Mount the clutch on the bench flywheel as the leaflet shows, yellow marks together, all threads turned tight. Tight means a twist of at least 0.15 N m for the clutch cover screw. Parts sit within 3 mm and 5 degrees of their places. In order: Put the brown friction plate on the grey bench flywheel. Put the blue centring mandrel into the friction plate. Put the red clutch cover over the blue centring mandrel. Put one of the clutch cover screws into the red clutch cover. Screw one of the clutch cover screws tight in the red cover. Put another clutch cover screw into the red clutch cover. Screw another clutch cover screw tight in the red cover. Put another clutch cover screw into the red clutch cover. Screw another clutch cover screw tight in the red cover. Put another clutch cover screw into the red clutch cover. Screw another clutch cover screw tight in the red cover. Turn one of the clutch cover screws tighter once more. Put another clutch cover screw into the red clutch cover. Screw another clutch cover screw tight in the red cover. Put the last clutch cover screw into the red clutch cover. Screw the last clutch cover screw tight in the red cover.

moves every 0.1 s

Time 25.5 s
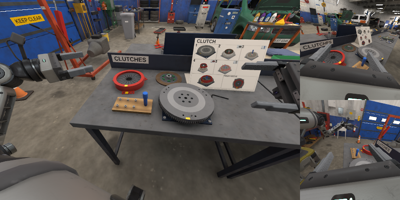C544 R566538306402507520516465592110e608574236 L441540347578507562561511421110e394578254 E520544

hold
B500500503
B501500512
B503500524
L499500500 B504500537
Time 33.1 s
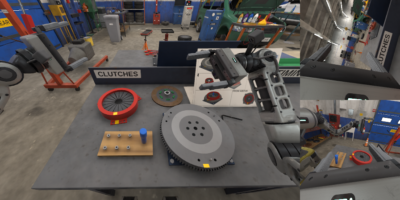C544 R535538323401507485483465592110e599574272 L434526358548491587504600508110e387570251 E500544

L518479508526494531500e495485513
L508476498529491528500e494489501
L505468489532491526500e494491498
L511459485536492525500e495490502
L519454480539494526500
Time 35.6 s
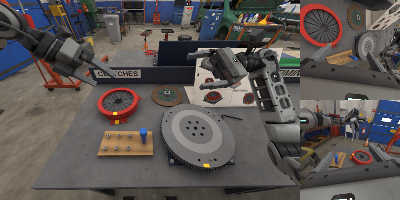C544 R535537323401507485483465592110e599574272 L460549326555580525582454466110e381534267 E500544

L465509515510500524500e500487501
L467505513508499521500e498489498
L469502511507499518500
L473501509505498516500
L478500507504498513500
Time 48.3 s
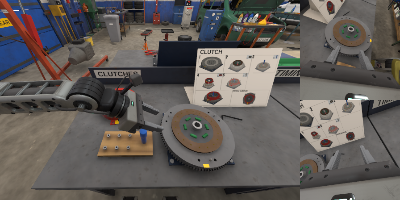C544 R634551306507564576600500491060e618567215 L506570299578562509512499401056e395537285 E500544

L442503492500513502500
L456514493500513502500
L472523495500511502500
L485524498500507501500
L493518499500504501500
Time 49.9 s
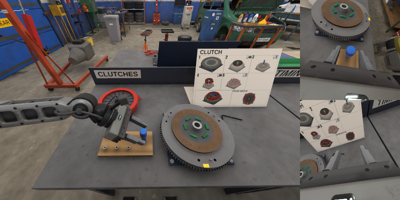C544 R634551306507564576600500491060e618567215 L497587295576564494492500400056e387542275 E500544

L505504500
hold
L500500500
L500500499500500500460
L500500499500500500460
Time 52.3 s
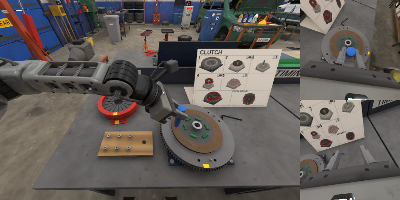C544 R634551306507564576600500491060e618567216 L531562302576564511515499401024e417529300 E500544

L553495511500491500500
L541501509500493500500
L528508506500495499500
L514512504500497499500
L505512502
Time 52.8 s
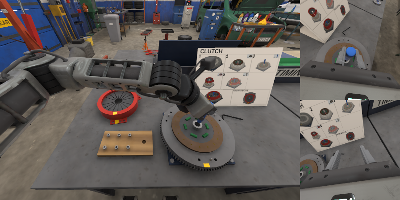C544 R634550306507564576600500491060e619567216 L550563306574564520526499403025e438531305 E500544

hold
hold
hold
L500502500
L500504501
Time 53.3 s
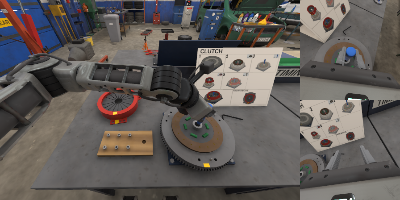C544 R634550306507564576600500491060e619567216 L551566306574564520526499404024e438532305 E500544

L499506501
L499506501
L500505500
L500505501
L500505500
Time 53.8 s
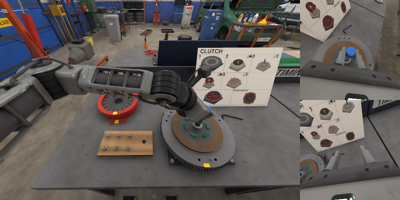C544 R634550306507564576600500491060e619567216 L550569307574564520526499403024e438534305 E500544

L500506500
L500506500
L500506500
L500506500
L500506500
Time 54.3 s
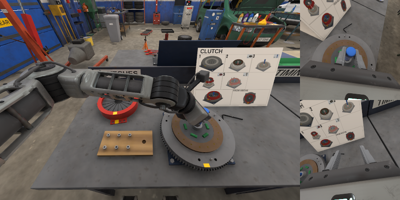C544 R634550306507564576600500491060e619567216 L550572307574564520526499403024e438536305 E500544

L500505500
L500506500
L500504500
Le500496500
hold
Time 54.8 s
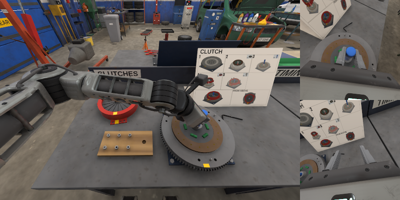C544 R634551306507564576600500491060e619567216 L550574307574564520526499404024e438538304 E500544

L500500500
hold
hold
L501500500
L501500499
hold
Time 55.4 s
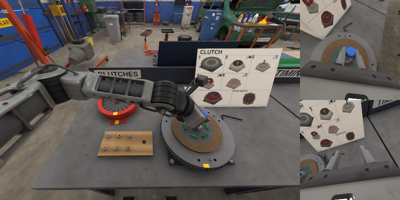C544 R634551306507564576600500491060e618567215 L551575306574564520526499404024e438538305 E500544

L501499499500500500500
hold
hold
L501500500
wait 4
L501500499
hold
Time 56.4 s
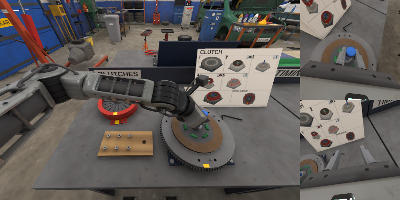C544 R634551306507564576600500491060e618567215 L551575306574564520526500404024e439537305 E500544

hold
L502500499
hold
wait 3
L501501500
L499502501
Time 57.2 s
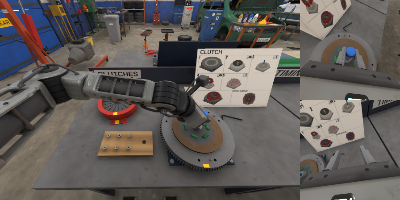C544 R634551306507564576600500491060e618567215 L551575306574564520526500404024e439538305 E500544

L499504501
L499505501
L500506501
L500506501
L500505500
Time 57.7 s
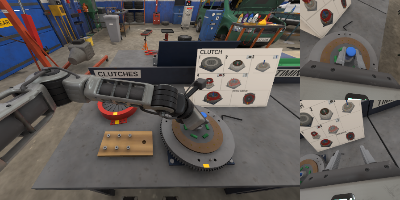C544 R634551306507564576600500491060e618567215 L551578306574564520526499404024e438540304 E500544

L500505500
L500506500
L500506500
L500500500
hold
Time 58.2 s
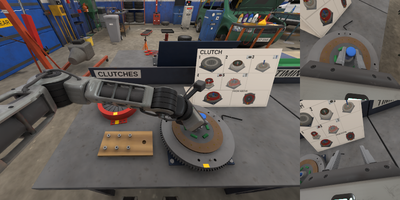C544 R634551306507564576600500491060e618567215 L551579306574564520526499404024e438541304 E500544

hold
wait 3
L500500500500500500532
hold
hold
hold
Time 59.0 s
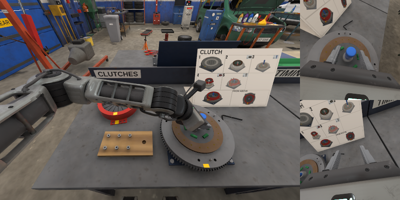C544 R634551306507564576600500491060e618567215 L551579306574564520526499404056e438541304 E500544

hold
hold
hold
R486503503498495500520 L492490499
R470507507496490500500 L485479497
R454510510493485500500 L481474495
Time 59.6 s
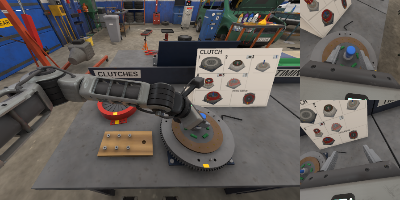C544 R628552308501566575600500498080e619567216 L547574306574564520526499404056e435538304 E500544

R449512511492483500500 L483476495
R465508507495489500500e504496510 L489485497
R487503502498496500500e498508512
Re494514514
Re493515515 L501500500
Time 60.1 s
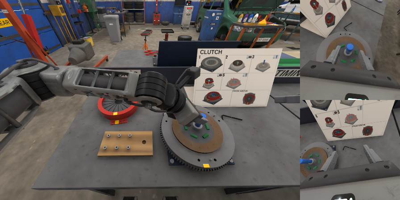C544 R613555311490572569599500514080e620567222 L543568304574564520526499404056e430534304 E500544

Re492515515
R486503503498495499500 L494494501500500501524
R461509508494487499500 L484483502499500504500
R443513512492481498500 L469484507498500507500
R437514513491479497500 L454498513497500510500
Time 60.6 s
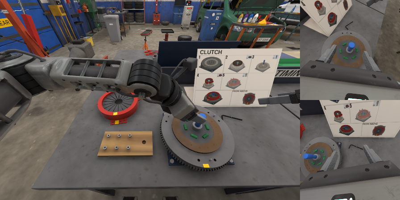C544 R599559314481577561595500530080e621566229 L536563306571568519526500404080e425529303 E500544

R444513511492481497500e516469521 L451508516497500511500e464487487
R456510508494485497500e512472520 L460510514498500509500e473491488
R466507507496488498500e510471517 L469509512498500507500e480496490
R469506506497489499500e508471516 L472509511498500506500
R470507506496490498500e502483524 L471508512498500506500
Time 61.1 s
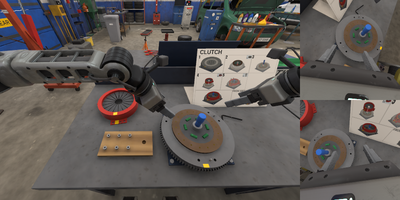C544 R576564318471584545584500555080e628549239 L515567313559579516527499404080e411525297 E500544

R470507506496490498500 L471508513498500507500
R470506507497489498500 L472508513498500507500
R469507506497489497500 L473508513499500506500
R463509508496487496500 L466510516498500507500
R451511510495483495500 L455513523497500510500
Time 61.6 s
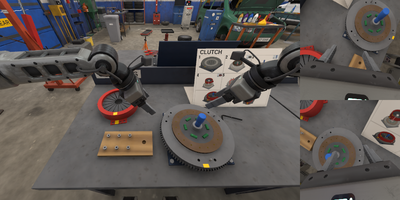C544 R559568322468589532571500571080e620555259 L499572320549586513526500404080e403525292 E500544

R442513512494480493500 L447515529497499512500
R440514513495479492500e457502556 L446515531497499512500
R441514512495479492500e460490549 L447514531497500512500
R443513512496479492500e457487544 L448513533497500513500
R442514513497479492500e452484541 L449513535497500513500
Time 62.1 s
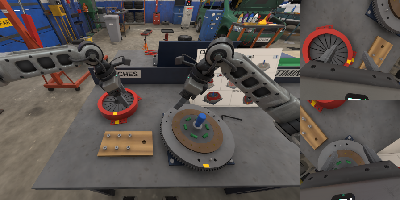C544 R528576328473596512539500592080e597555287 L471580337529595508527500404080e398526288 E500544

R442515514497479492500e448484536 L449513535497500512500
R443515514498479491500 L450513536497500512500
R443515513499479491500 L451513536497500512500
R443515514499480492500 L457513533498500512500
R443515515500480492500 L466514527498500510500
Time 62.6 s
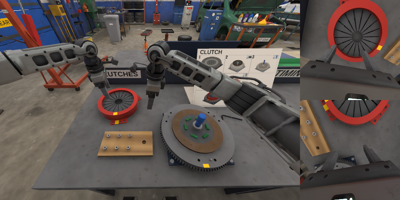C544 R498583336488599500501500600080e565548302 L445587355508600502527499404080e403526292 E500544

R449515513501481493500 L477513519499500507500
R459516511501484494500 L486513511499500505500
R471516508501488496500 L493509506500500503500
R482514505501492498500 L498504503
R491510503501496499500
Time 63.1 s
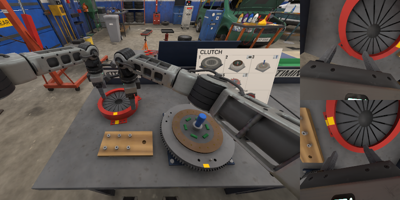C544 R479590341500600500475500597080e539542302 L437592361500600500527500404080e408529296 E500544

R496505501
hold
hold
hold
R500509501 L500509500
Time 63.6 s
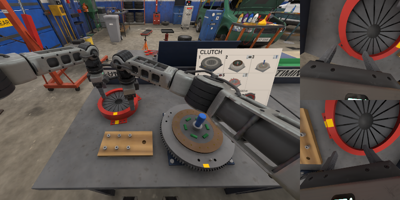C544 R477592341500600500473500596080e538542302 L437592361500600500527500404080e408529296 E500544

R500518501 L500518500500501501500
R500517501500504500500 L500518500500504501500
R500510501500508501500 L501511500500507500500
R500505500500509501500 L500506499500509500500
R500502500500508500500 L500502500500509500500
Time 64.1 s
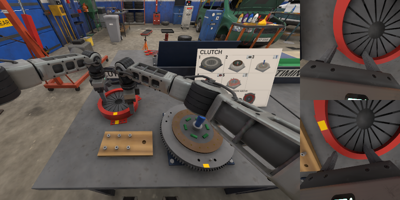C544 R477599341499600500483500599080e537546301 L437599361499600500516500401080e409532296 E500544

R500500500500505500500 L500500501500506500500
R500500500500502500500 L500500500
hold
R500500500500500500494 L500500500500500500494
hold
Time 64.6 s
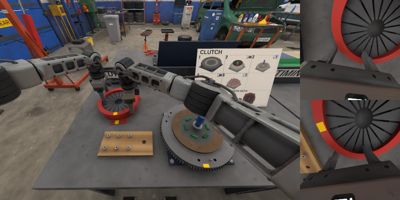C544 R478599341500600500487500599074e537546301 L437599361500600500513500401075e409532296 E500544

R500500500500500500494 L500500500500500500494
hold
R500500500500500500494 L500500500500499500494
hold
R500500501500500500494 L501500499500500500494
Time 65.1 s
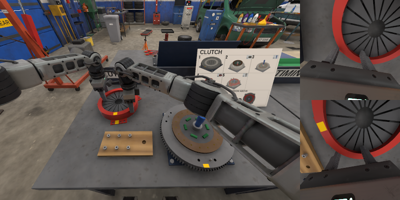C544 R478599341500600500486500599063e537546301 L437599361500600500514500401063e409532296 E500544

hold
R500499503501501500494 L501500498499502500494
hold
R500500504501502500494 L501500497499503500494
hold
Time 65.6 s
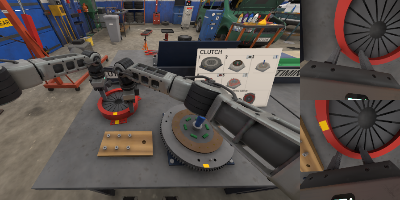C544 R477599340500600499484501599054e537546301 L437599362500600501516501401055e409532296 E500544

R500500505501503500494
L501500496499504500494
L501500496499504500494
hold
R500500506501504501494
hold
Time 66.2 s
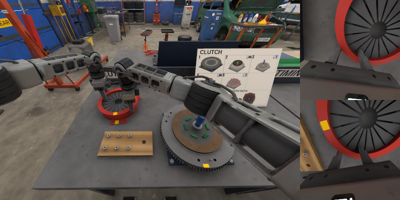C544 R477599340500600499483501598051e537546301 L437599362500600501517501401053e409532296 E500544

L501500495499504500504
hold
R500500506502505500494 L501500495499505500504
hold
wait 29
R500500506502508500500 L501500495498509500500
